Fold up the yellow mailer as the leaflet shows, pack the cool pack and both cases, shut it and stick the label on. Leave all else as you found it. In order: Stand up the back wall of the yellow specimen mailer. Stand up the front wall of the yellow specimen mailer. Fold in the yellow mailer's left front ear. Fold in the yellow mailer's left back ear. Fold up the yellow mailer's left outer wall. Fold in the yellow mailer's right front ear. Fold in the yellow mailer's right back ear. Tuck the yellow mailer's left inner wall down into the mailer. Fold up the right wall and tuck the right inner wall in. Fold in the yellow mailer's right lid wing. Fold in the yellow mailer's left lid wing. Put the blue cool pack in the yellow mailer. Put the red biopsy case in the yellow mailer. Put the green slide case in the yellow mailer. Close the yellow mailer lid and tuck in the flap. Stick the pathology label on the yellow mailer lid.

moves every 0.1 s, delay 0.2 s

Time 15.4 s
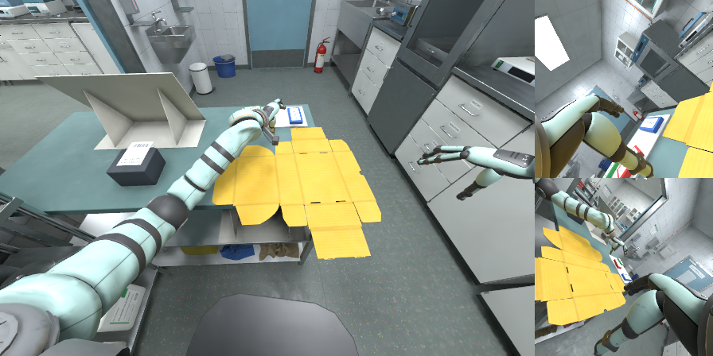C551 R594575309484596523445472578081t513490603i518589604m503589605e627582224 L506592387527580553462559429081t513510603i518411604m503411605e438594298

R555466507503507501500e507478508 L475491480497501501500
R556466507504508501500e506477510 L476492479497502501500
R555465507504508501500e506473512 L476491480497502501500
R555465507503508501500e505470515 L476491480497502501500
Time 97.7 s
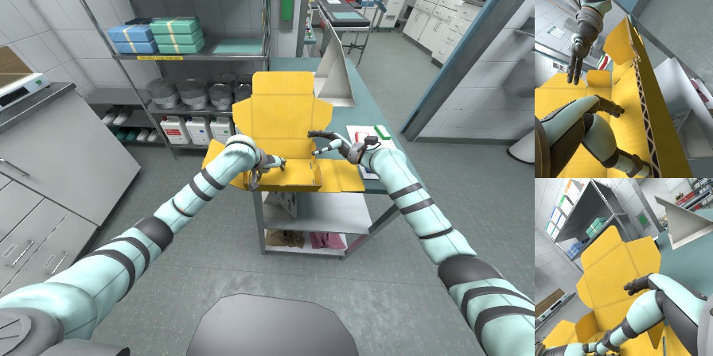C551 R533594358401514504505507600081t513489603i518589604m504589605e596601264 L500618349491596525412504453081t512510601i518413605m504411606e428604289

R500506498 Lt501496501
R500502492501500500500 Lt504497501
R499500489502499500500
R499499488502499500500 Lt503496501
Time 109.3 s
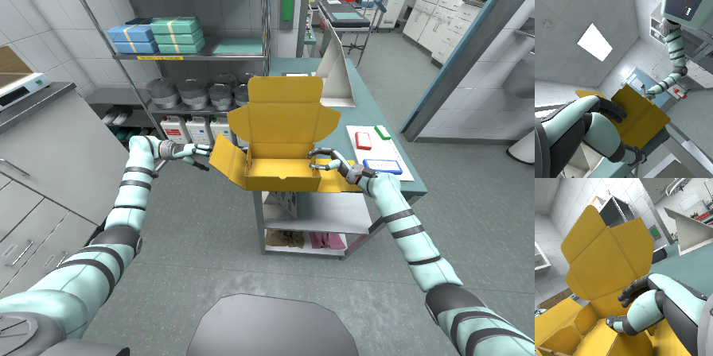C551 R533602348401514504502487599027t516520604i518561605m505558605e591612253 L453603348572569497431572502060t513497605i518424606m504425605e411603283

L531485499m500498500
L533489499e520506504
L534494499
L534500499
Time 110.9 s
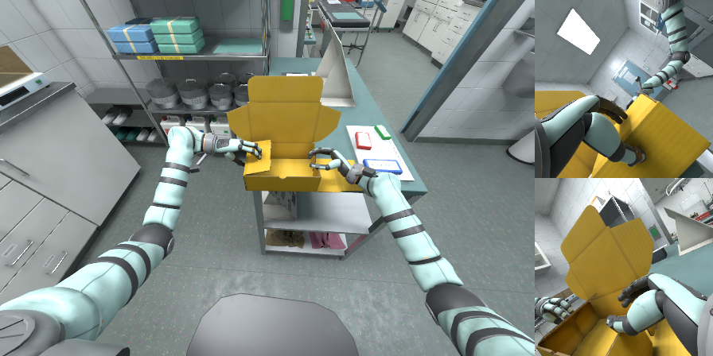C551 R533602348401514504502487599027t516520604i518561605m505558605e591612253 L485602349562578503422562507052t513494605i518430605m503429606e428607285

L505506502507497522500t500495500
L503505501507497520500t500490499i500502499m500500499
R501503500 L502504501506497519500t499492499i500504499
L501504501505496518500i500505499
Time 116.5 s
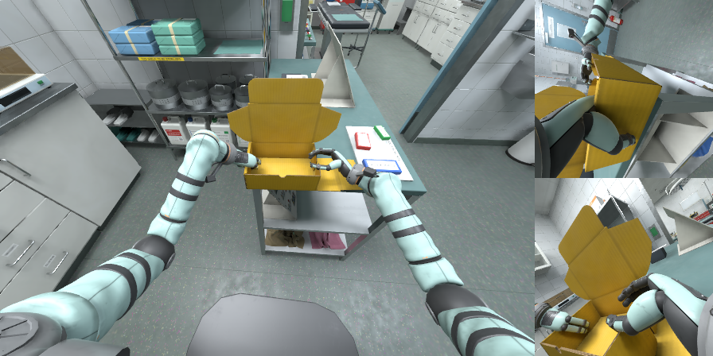C551 R534602349401514504502487599027t516521604i518561605m504560605e591612254 L482616356502586551400501503003t510472603i517456603m504455602e429611282

hold
L500514505t507468484m500506498
R500499503 L501510504t503484494i500508496m500503499
R501495503 L501505502t500501500i500501500m501500500
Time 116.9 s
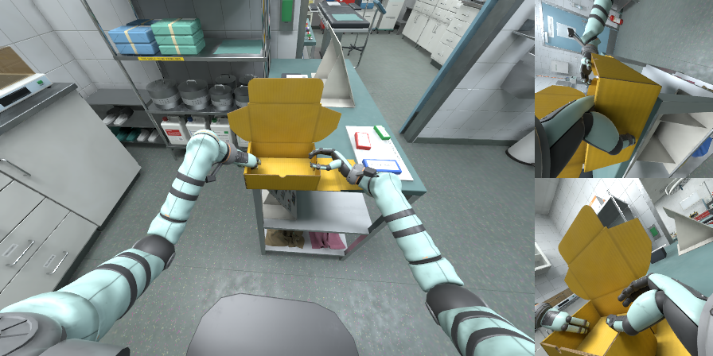C551 R534602349401514504502488599027t516521604i518561605m504560605e591612254 L482616356502586550400500503003t510472603i517456603m504455602e429611282

R504487503 L502500501i500499500m500499500
R508480501m500501500 L502495499t500501500i500498500m500498500e503501498
R515480498t500499500m500501500 L501488494501500499500t500500499i500497500m500497500
R520485496 L499481489t500502499i500496500m500496500
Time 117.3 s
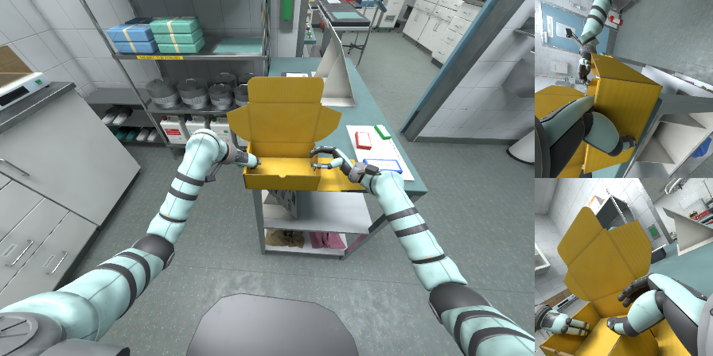C551 R534600348401514504502488599029t513518604i518561605m503560605e593610253 L483616354502587550400500504007t510475604i517456603m504455602e428611280

R514491496 L498475487t501508500i500488501m500489501
L498471488t502513501i500481502m500483503
L498469488499500501500t502516501i500479502m500480503
L497470489t502517501i500479501m500479502e494488513
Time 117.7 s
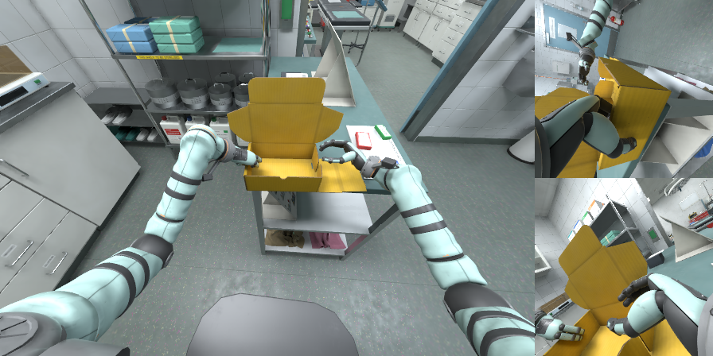C551 R541594347401514504502488599031t513518604i518561605m503561605e598608252 L483609351502586551400501503015t510477603i517450603m504449602e427610281

L498481492t501518500i500481500m500480500
Lt501518499i500485500m500480500
R500499498 L500498499t501514499i500490500
Li500493499
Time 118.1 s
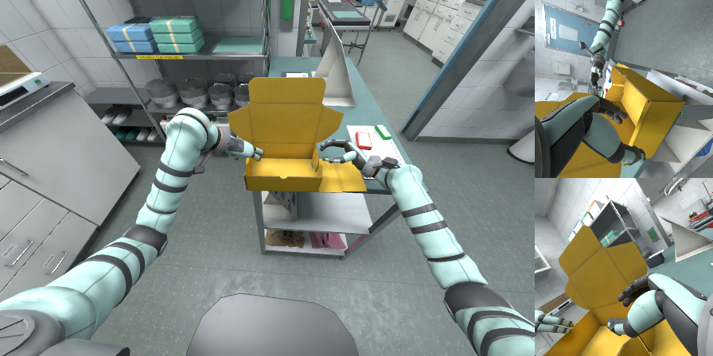C551 R541594347401514504502488599031t513518604i518561605m503561605e598607252 L482597346502587550400500503060t512497605i517424606m503424606e424605285

hold
hold
hold
R500499498 L499500498
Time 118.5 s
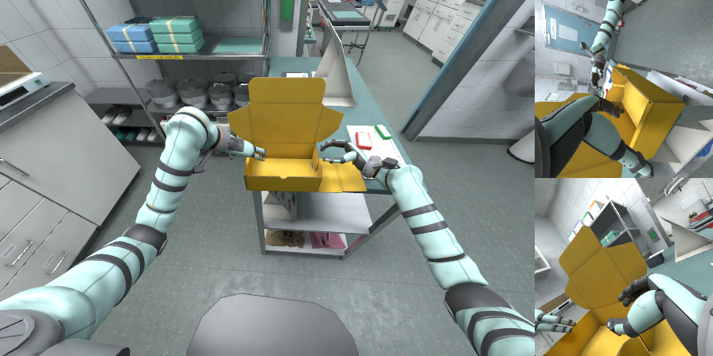C551 R541594347401514504502488599031t513518604i518561605m503561605e598608252 L482597346502587550400500503081t513510603i517412605m503411606e424605285

hold
L499499499
hold
hold
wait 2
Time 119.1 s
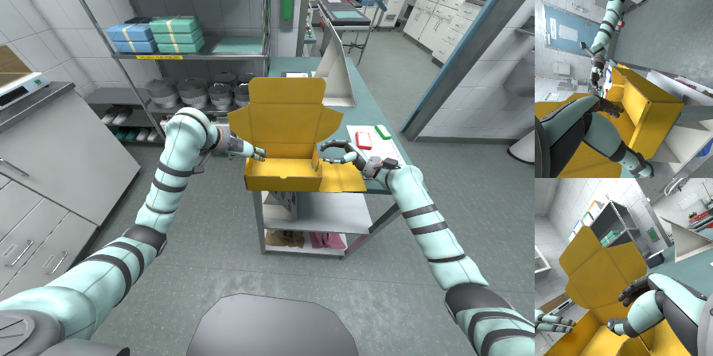C551 R541594347401514504502488599031t513518604i518561605m503561605e598608251 L482597346502587550400500503081t513510603i517411604m503411606e424605285

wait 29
R519498491501500500500t500498500i500502500m500501500 L519495501493492498500
R539498482503500499500t500493500i500507500m500507500 L539491504485484497500e530485522
R545500476509499495500t500487500i500512500m500512500 L548490505482481497500e538481524
R543503473515498490500t500486500i500514500m500514500 L547495505483481497500e537483518
R535505473520497487500 L532513507488486497500e527495505
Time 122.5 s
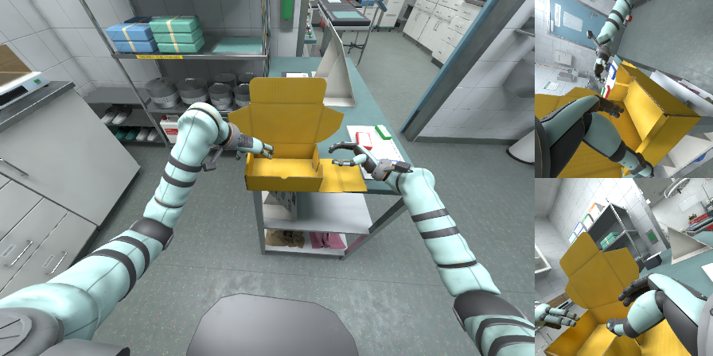C551 R550594343401515504502486599035t513516604i518563605m503563605e602607247 L490596347499592540400502492081t513511603i517411604m503411606e431602290

R529505474522497486500 L516532509493492498500e514507494
R526505475523497486500 L504544510e498510491
R526507476523497486500 L499546509e492511490
R525511476523497486500 L498538506
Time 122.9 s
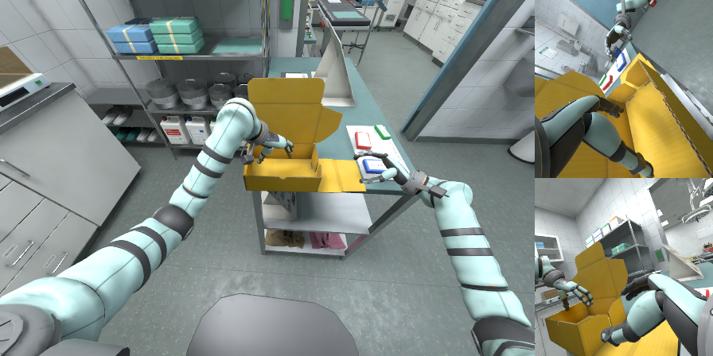C551 R566597332405530508495460592061t513503604i518577605m503576605e603609237 L504603350495598520404501471081t513510603i517411604m503411606e441600293

R522516477523497486500 L498527502
R516524480523497486500 L499514500
R510533483522497486500
R503543488522497485500 Lm501499500
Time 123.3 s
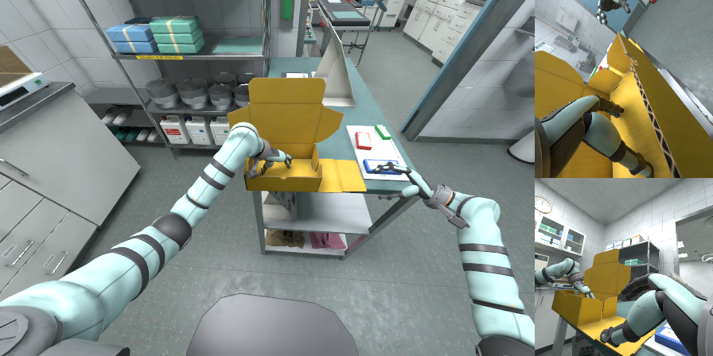C551 R577603323413545518481434573062t513502604i518577605m503577605e602612231 L504618353496598520405502470081t513511603i517411604m503411605e439604289

R498551490522497485500 Li502499500
R495555490522497485500 Lm502498501
R495551490521497486500 Lt503498501m502498501
R497531494513498491500
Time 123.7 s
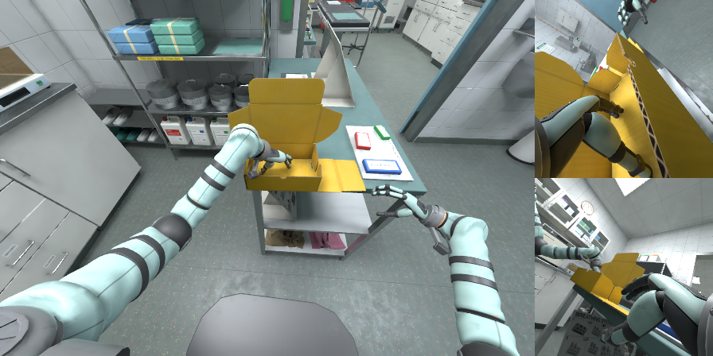C551 R580622317423555532462420546062t513502604i518577605m503577605e595617230 L505619354496598521405502470081t511512603i517411604m502412605e439604290

Lt503498501m502497500
hold
R499498501 Lt503497501
hold
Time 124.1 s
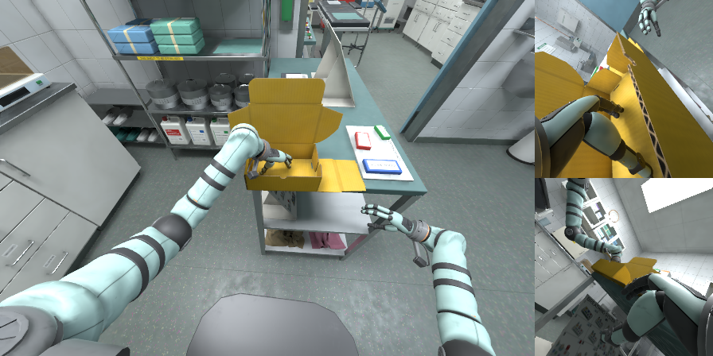C551 R579637315429557542451418528062t513502604i518577605m503577605e590619231 L505619354496598521405502470081t512511603i518411604m503411605e439604290

Lm502497501
R499498501
R499498502 Lt503497501
Lt504497501m502496500
hold
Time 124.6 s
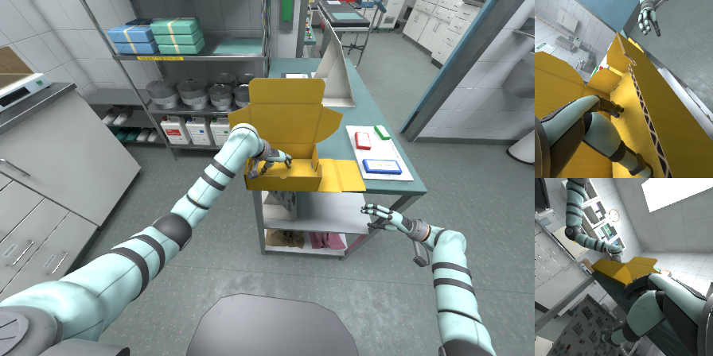C551 R579636315429557541451418529062t513502604i518577605m503577605e590619231 L505619354496598521405502470081t512511603i518411604m503411605e439604290

R500498500
hold
R497499508 Lt504496501m502496500
R492500522 Li500501500
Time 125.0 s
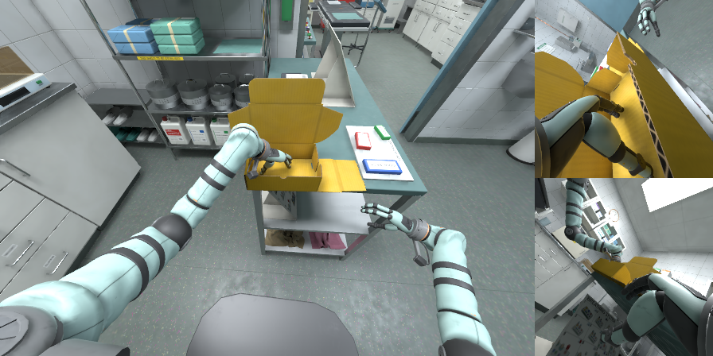C551 R579636315429557541451418529062t513502604i518577605m503577605e590619231 L505619354496598521405502470081t512511603i518410604m503411605e439604290

R490497529
R492490527500501500500
R495482520 Lt504495501
R498474513 Lm502496500
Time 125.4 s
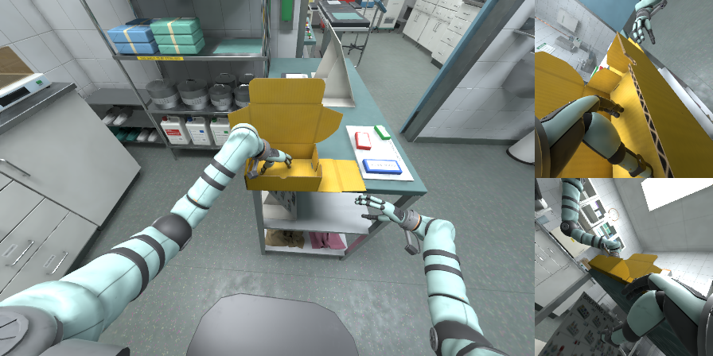C551 R576635324429557541451418529062t513502604i518577605m503577605e589618238 L505619354496598521405502470081t513511603i518411604m504411605e439604290

R498468508499500498500 Lt504495501m502496500
R495462505498500496500
R491458504496499495500m498506500e509495501 Lt505496500m502500500
R487457504495495493500m498503499e513490509
